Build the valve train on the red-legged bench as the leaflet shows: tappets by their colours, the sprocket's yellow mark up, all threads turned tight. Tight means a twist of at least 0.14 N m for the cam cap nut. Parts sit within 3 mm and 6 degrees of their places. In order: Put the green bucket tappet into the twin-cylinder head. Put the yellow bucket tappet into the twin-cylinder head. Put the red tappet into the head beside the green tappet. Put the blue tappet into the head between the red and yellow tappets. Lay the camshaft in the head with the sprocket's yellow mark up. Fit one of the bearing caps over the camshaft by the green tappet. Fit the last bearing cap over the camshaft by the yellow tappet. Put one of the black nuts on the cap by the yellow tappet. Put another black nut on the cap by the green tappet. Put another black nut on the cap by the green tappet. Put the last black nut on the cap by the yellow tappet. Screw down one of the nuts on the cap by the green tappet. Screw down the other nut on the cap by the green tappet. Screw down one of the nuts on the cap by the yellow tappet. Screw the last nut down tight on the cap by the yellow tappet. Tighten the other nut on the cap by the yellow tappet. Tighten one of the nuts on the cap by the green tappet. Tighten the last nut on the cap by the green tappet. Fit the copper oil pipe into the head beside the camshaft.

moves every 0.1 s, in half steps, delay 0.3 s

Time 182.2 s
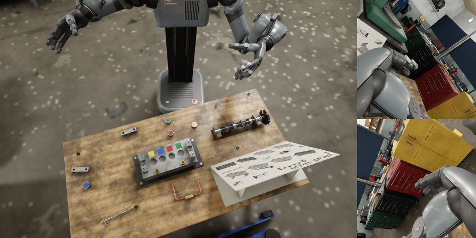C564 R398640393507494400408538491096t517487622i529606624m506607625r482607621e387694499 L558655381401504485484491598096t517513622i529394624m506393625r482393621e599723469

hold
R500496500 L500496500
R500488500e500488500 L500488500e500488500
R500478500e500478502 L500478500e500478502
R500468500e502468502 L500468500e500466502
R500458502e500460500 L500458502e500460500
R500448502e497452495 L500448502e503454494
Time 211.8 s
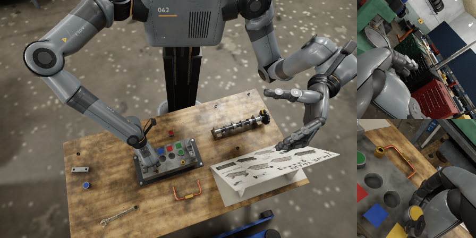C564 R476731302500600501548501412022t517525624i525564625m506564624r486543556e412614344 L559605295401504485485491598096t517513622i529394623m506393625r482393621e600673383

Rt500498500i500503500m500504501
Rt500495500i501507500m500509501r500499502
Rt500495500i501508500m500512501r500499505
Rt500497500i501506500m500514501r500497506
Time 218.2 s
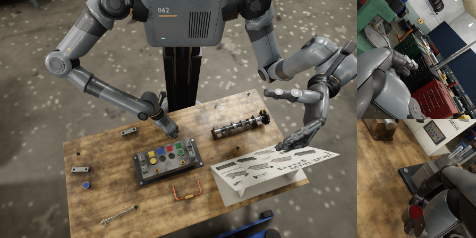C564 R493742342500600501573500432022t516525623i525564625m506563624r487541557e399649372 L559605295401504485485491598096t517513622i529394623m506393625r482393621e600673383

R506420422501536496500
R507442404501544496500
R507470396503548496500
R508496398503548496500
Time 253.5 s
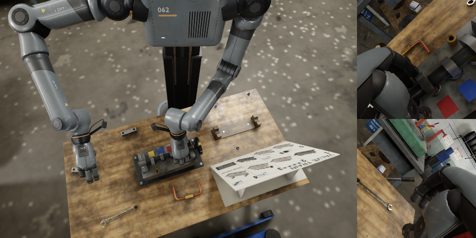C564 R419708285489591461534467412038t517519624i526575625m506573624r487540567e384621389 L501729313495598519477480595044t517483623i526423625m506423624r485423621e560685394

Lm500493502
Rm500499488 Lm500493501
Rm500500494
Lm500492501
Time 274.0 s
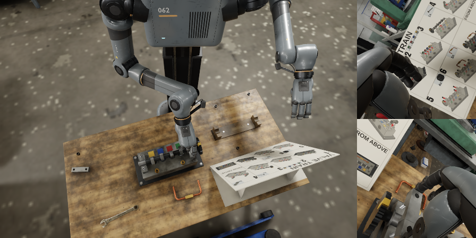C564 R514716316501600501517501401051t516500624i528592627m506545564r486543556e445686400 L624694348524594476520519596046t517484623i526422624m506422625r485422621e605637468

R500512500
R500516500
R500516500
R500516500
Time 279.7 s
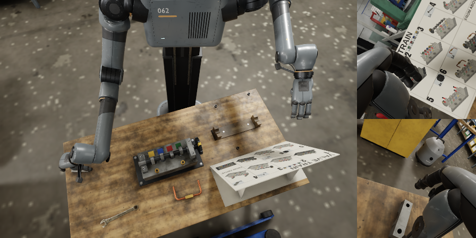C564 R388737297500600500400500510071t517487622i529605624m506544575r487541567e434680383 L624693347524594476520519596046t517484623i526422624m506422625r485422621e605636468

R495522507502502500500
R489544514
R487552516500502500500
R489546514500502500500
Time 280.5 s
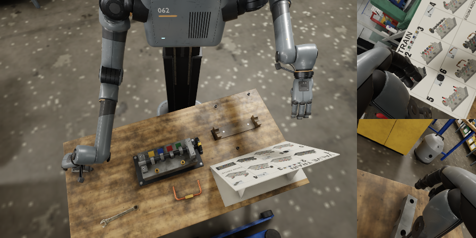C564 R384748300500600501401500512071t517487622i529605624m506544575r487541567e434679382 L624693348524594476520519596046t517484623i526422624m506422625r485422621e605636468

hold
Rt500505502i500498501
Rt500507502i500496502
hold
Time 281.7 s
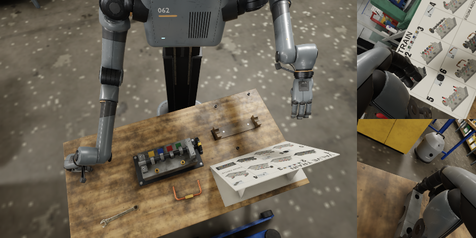C564 R384752300500600500401500512058t517495624i528596626m506544575r487541567e434679381 L624693348524594476520519596046t517484623i526422624m506422625r485422621e605636468

R502492500m500500497r500500497
R502482500t502515502m500500497
R500468500m500500497r500500497
R498460502m500500497r500500497
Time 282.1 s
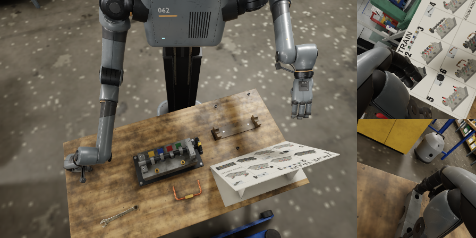C564 R384751300499600500401499512053t515498624i528593627m506544571r487541563e434679382 L624693348524594476520519596046t517484623i526422624m506422625r485422621e605636468

R500470502
Rm500500497r500501497
hold
Rt503515502m500500497
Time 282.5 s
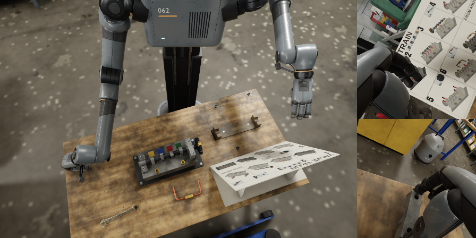C564 R384745301500600500401500512053t516498624i528592627m506544568r487541559e434680384 L624693348524594476520519596046t517484623i526422624m506422625r485422621e605636468

Rm500501498r500501499
hold
R504486499
R512464500500496500500
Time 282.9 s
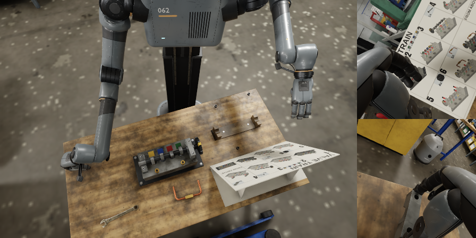C564 R385744301500600500401500512053t516498625i528592627m506544564r487542557e434680384 L624693347524594476520519596046t517484623i526422624m506422625r485422621e605636468

R529442499500486500500e497508530
R551430501500472500500e496510544
R565428502500460500500
R569440502500454500500
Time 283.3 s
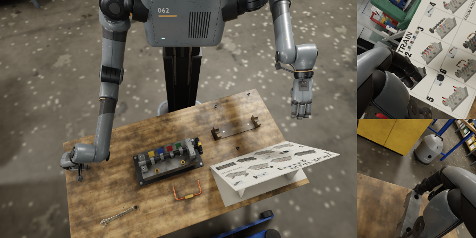C564 R386741300500600500401500511054t517498625i528592627m506545564r486542557e434680385 L624693348524594476520519596046t517484623i526422624m506422625r485422621e605636468

R569452500498454500500
R567460500498454498500
R565466498500452498500
R563470499500452500500
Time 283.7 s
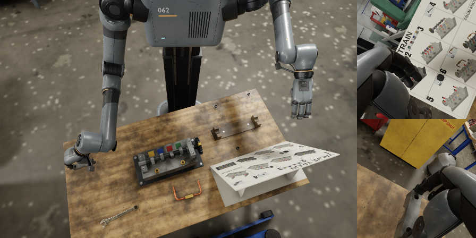C564 R400725300499600500402499479054t517498625i528592627m506545564r486542557e433683397 L624693348524594476520519596046t517484623i526422624m506422625r485422621e605636468

R565474500498452500500e482496531
R565476502498452498500e479494527
R565478500500452498500
R565480498498452500500
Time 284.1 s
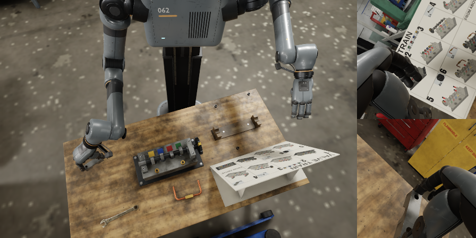C564 R412719300500600499413499450054t517498625i528592627m506545564r486542557e432683403 L624693348524594476520519596046t517484623i526422624m506422625r485422621e605636468

R563484499498454500500
R565484500498452498500
R565484500500452498500
R563486501500452500500
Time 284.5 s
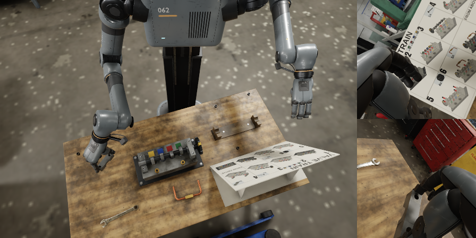C564 R428714300500600498439499420054t517498625i528592627m506545564r486542557e427681408 L624693348524594476520519596046t517484623i526422624m506422625r485422621e605636468

R565488500498452500500
R565490500498454498500
R569490498498452498500e474486485
R571492499498452500500e475486479
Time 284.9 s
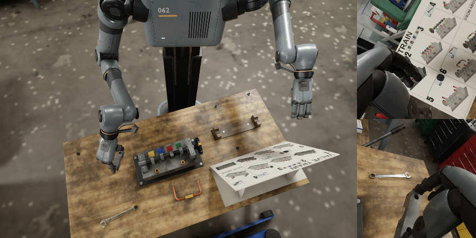C564 R442711299501600498472499404054t517498625i528592627m506545564r486542557e423680409 L624693348524594476520519596046t517484623i526422624m506422625r485422621e605636468

R563502499498460500500
R547518500500474498500
R529522499500488498500
R512512500500496500500
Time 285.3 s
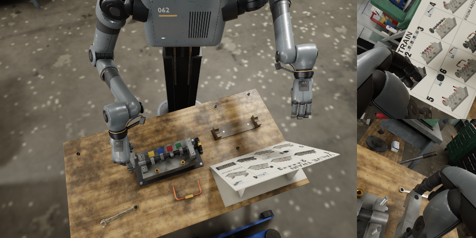C564 R457710299502600498506498400054t517498625i528592627m506545564r486542557e419677405 L624693348524594476520519596046t517484623i526422624m506422625r485422621e605636468

hold
R498498500
hold
hold
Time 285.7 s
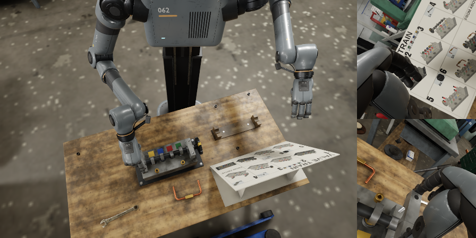C564 R463713299502600498515498401054t517498625i528592627m506545564r486542557e419677404 L624694348524594476520519596046t517484623i526422624m506422625r485422621e605636468

R500508502
R499514504502498502500
R499514504
R498510500
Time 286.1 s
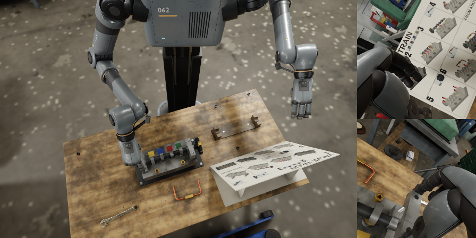C564 R462713299502600498515498401054t517498625i528592627m506545564r486542557e419677404 L624693348524594476520519596046t517484623i526422624m506422625r485422621e605636468

R500512500
R500516500
R500516500
R500516500
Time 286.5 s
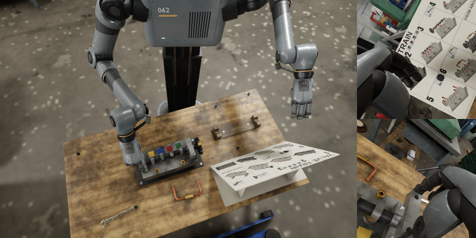C564 R462716299501600499516499401054t517498625i528592627m506545564r486542557e419677404 L624693348524594476520519596046t517484623i526422624m506422625r485422621e605636468

R502516502
R502516500
R500514500
R500514500
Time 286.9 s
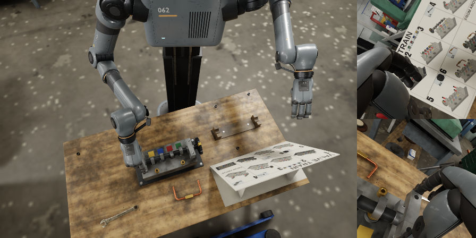C564 R462719299501600499516499401054t517498625i528592627m506545564r486542557e420678405 L624693348524594476520519596046t517484623i526422624m506422625r485422621e605636468

R500514500
R500514500
hold
hold
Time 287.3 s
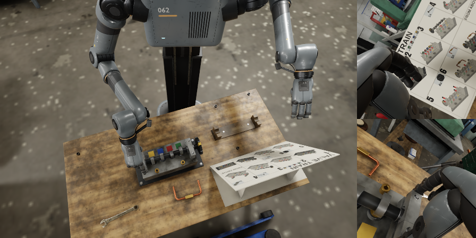C564 R462723299501600499516499401054t517498625i528592627m506545564r486542557e421678406 L624693348524594476520519596046t517484623i526422624m506422625r485422621e605636468

hold
R500500500t501508501i500496501
Rt500499500i500501500
hold
Rt500498500i500501500
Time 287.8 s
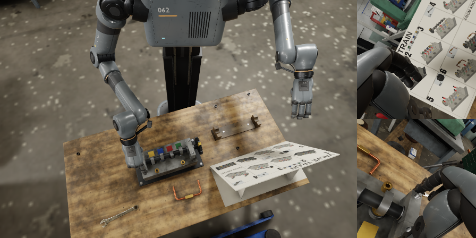C564 R462724299501600499516499401054t517498625i528592627m506545564r486542557e421678406 L624693348524594476520519596046t517484623i526422624m506422625r485422621e605636468

Rt500499500i500502500
Rt500499500
Ri500502500
hold
Rt501500500
Ri500499500
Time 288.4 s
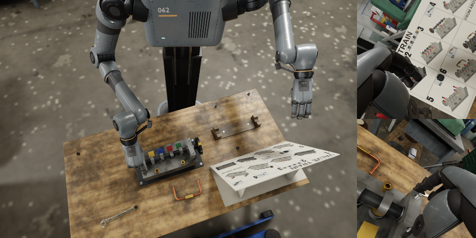C564 R462724299501600499516499401058t516495624i528594627m506545564r486542557e421678406 L624693348524594476520519596046t517484623i526422624m506422625r485422621e605636468

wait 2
Rt500496499i501504499m500499505r500499504
Rt500495499i501507499m500500506r500499505
Ri501507498m500500506r500500506
Rt500497499i501505499m500500506r500499506
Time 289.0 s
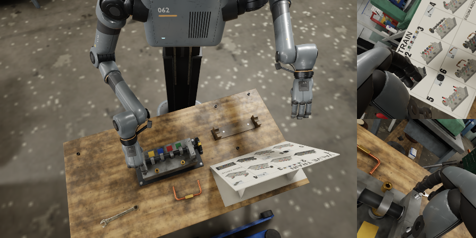C564 R462724299501600499516499401058t517495624i528594627m506545564r486542557e421678406 L624693348524594476520519596046t517484623i526422624m506422625r485422621e605636468

Rm500499505r500499505
Rm500499504
hold
Ri500501500r500500501
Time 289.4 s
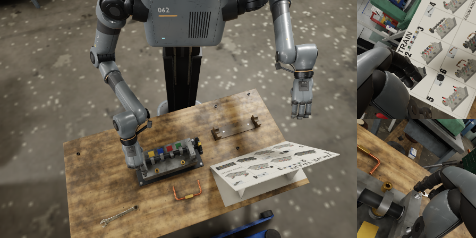C564 R462724299501600499516499401065t517490623i528600626m506545571r487541563e421678406 L624693348524594476520519596046t517484623i526422624m506422625r485422621e605636468

hold
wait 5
R500486500
R498462500
R514444515496496497500t500510501i500495500
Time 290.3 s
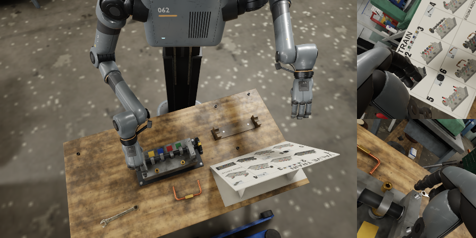C564 R462724299501600499516499401067t517489622i529602625m506544575r487540567e421678406 L624693348524594476520519596046t517484623i526422624m506422625r485422621e605636468

R541440542491490492500t500514500i499490500
R565448567486484489500t500515496i499490500
R581462582480478486500t500512491i499493499
R589476591476474486500t500513485i499493493
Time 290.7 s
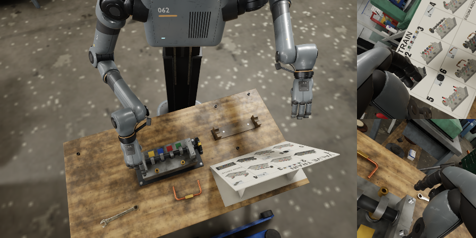C564 R463718300502600498517498401064t517491623i529601625m506544575r487540567e420678406 L624694347524594476520519596046t517484623i526422624m506422625r485422621e605636468

R591488592476472486500t500511488i499490487
R591496590477470490500t500510493i499489485
R592500588481470494500t500510497i499490489
R594506588486472497500t500506499i499490495
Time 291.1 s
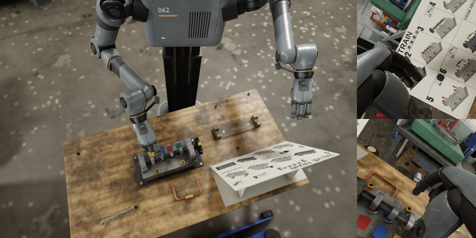C564 R480709316512598485531482407039t517510615i527588624m506544575r487540567e420677422 L624693348524594476520519596046t517484623i526422624m506422625r485422621e605636468

R594510588489472502500t500504500i499490499
R594514586493470507500i499495500
R594520586496470509500i500496500
R592528584502472511500
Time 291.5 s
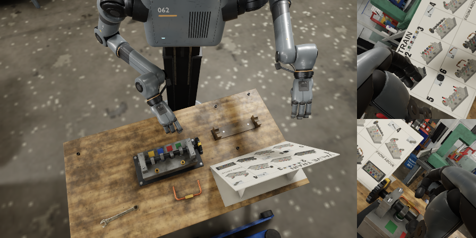C564 R503709337521595475551468420018t517523607i526572609m506544575r487540567e425673439 L624693348524594476520519596046t517484623i526422624m506422625r485422621e605636468

R592532584508472514500t500502500
R591538580511472516500t500500499i500498499
R590546577513472519500t500503498i499495498m500500498r500500498
R586556575515472519500t500500499i500499500m500500501r500499500
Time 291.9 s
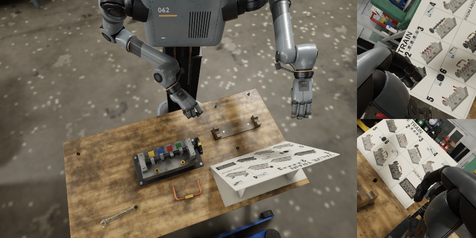C564 R520713354519595477567470432015t517524608i526567609m506544575r487540567e430674441 L624693348524594476520519596046t517484623i526422624m506422625r485422621e605636468

R581566570517476517500t500503499i500497499m500500499r500500499
R570578562518480515500t500500501i500503501m500500501r500500501
R560588552514484513500
R544586536509490508500
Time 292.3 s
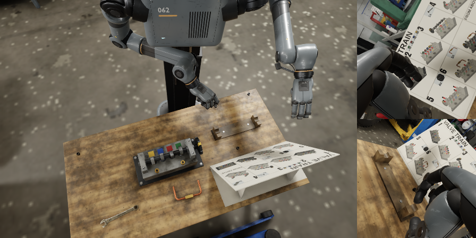C564 R541725373508599490584488447011t517526607i526564608m506543574r487540566e443681434 L624693348524594476520519596046t517484623i526422624m506422625r485422621e605636468

R527572521506494503500
R510550510
R502522502
hold
